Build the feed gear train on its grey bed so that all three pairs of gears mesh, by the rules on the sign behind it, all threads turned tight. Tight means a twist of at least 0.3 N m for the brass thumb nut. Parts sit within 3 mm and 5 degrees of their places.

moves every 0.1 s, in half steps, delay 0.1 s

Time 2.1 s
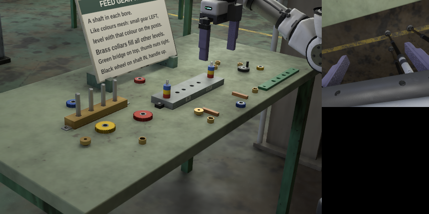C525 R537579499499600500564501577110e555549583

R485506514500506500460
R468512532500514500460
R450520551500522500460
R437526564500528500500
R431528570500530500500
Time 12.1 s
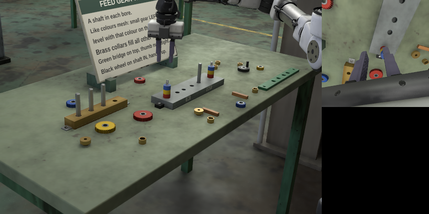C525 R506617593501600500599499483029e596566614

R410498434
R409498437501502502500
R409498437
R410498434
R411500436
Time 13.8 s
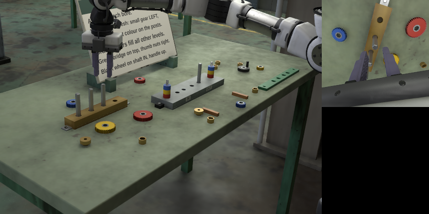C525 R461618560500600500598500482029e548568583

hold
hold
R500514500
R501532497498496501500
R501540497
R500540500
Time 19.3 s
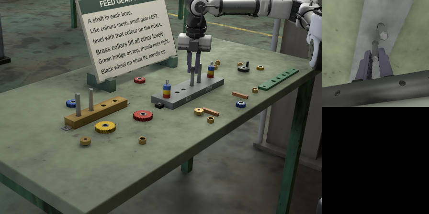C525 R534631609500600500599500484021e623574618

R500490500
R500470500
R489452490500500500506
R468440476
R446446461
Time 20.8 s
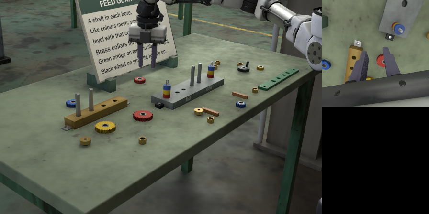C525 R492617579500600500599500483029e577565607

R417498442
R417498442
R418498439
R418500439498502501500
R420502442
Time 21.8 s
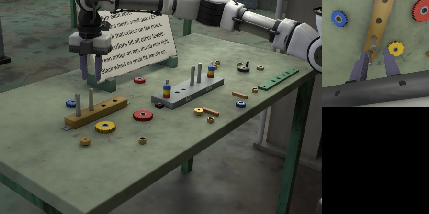C525 R453618551501600499598499482029e540568572

hold
R500500500
R500508500
R500524500500496500500
R500536500
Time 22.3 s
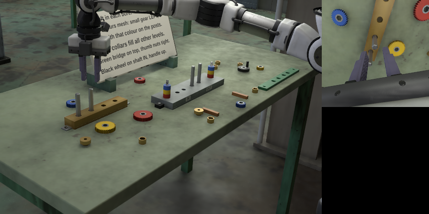C525 R453619550500600500598500482029e540568572

R499540498
R500540500500498500500
R500538500
R500528500501500502471
R500514500
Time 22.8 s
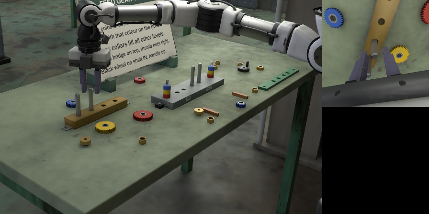C525 R453629550500600500599500485029e540573574

R500502500500500500500
hold
hold
hold
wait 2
R500480500
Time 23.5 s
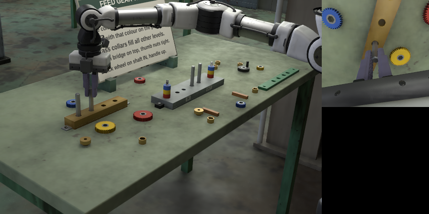C525 R453631550500600500599500485011e540574574

R504458502
R523446521
R546448542
R562464560
R572482568
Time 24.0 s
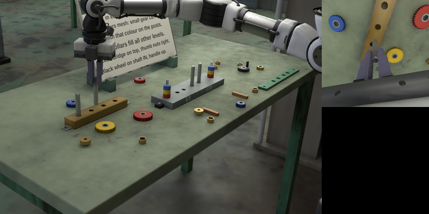C525 R458621555499600500599501485011e545569580

R575494573
R577498572e574502571
R576500570
R577500572
R577500572
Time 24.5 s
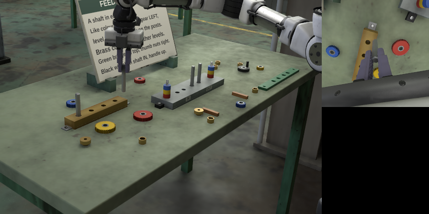C525 R478619574499600500599501485011e565567600

R578498569
R578500566
R582500564
R587498558
R591498549
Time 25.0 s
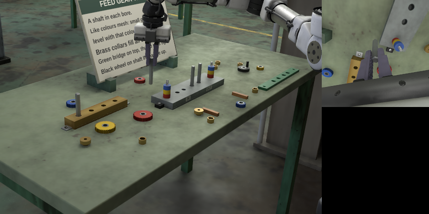C525 R500619592499600500599501485011e588567612

R595500534
R592500521
R570508509
R546516501
R522514498
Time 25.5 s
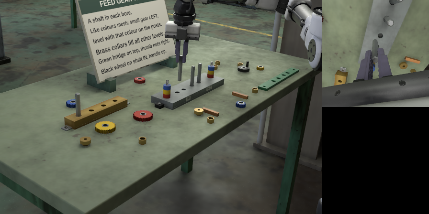C525 R524619600499600500599501485011e612567617

R506504498
hold
hold
R498512501502502499505
R498524501
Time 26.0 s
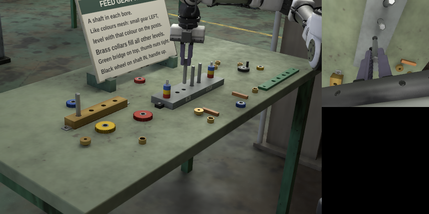C525 R526621600500600500599500485011e615568617

R497524499
R499520498
R500520500
R500520500
R500522500
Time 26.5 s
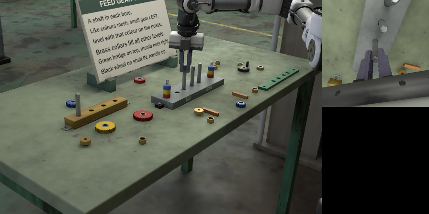C525 R526627600500600500599500484011e614571617

R500522500
R500514500
hold
hold
R500502500500500500512
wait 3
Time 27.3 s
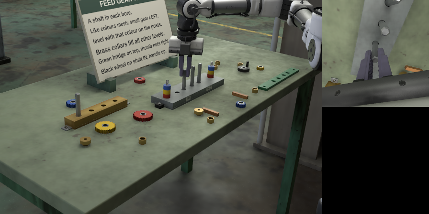C525 R526631600500600501599500484011e614572618

hold
hold
R500488500
R500470500
R488452493500500500506
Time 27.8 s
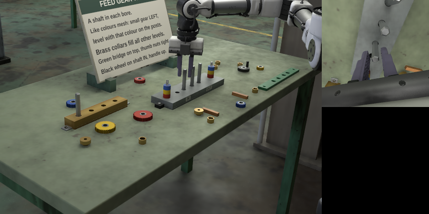C525 R526630600500600501599500484023e614572618

R469440477
R445446459
R428468447500502500500
R420486442
R419496440
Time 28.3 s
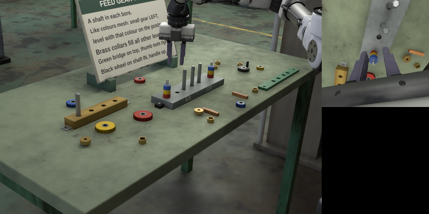C525 R515618592500600501599500483029e602565615

R418498439
R416498440
R416498440
R418498439
R418498439
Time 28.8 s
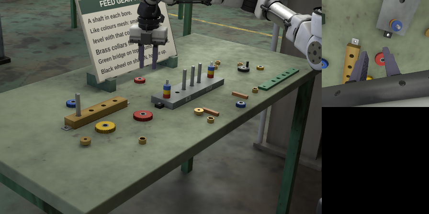C525 R493617576501600501599500483029e577564606

R418500439
R416500440498502501500
R416498440
R417498442
R416498440
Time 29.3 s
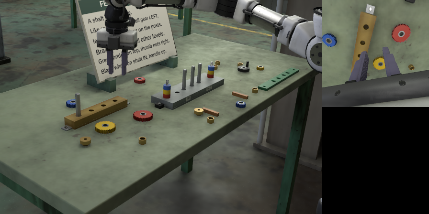C525 R470616559501600500598499482029e554565590

R416500440
R420502442
R433506451
R451514465
R471516481
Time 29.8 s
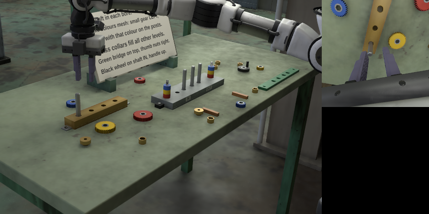C525 R449617544501600500598499482029e536568563

R487508494
hold
hold
hold
R500516500500498500500
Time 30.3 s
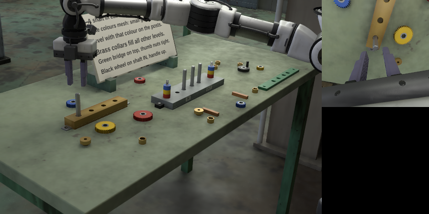C525 R445619541500600500598500482029e533569557

R500532500501496502500
R500540500
R500540500500498500500
R500538500
R500534500500500500471
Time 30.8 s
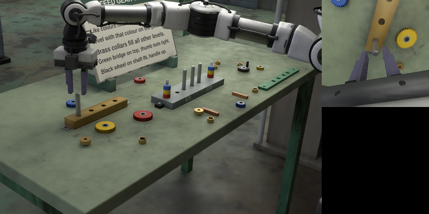C525 R445626541500600500599500484029e533573559

R500522500
hold
hold
R500500500
hold
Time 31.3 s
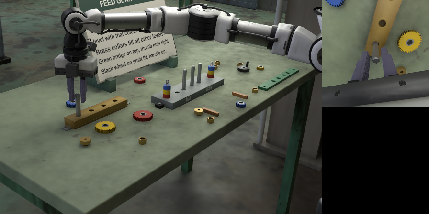C525 R445631541500600500599500484016e533575559

hold
hold
hold
R500478500
R505458504
R526444521
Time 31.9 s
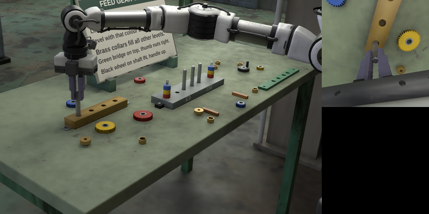C525 R445628541500600500599500484011e533574559

R548448545
R566464565
R577484572
R581494574
R579498575
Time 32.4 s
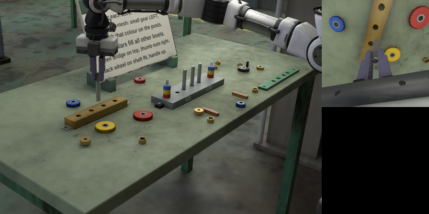C525 R460619555499600501599501484011e545567579

R579500575
R579500575
R579500575e580504565
R580498572
R582500571
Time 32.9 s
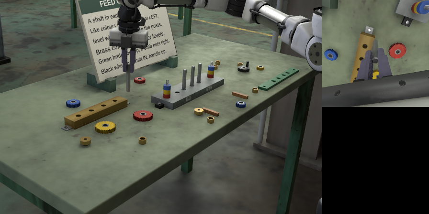C525 R482619575499600500599501484011e566566600

R584498567
R588500560
R593500552
R596498538
R596500524
